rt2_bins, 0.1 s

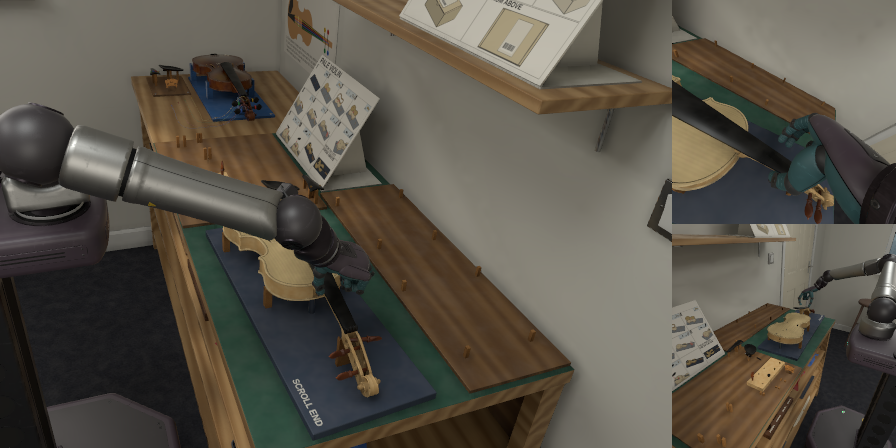R 519 -312 144, -1 27 -96, 100 5 1, 46, tips 15 16 125, 23 77 125, 7 78 125, -10 40 66, -21 39 59. Base. Camera 159 -1068 775, 36 78 -52, 92 -37 8

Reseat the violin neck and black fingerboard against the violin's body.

0 128 127 133 128 128 128 133 128 128 128 128 128 128 128 128 128 128 128 128 128 128 128 128 128 128
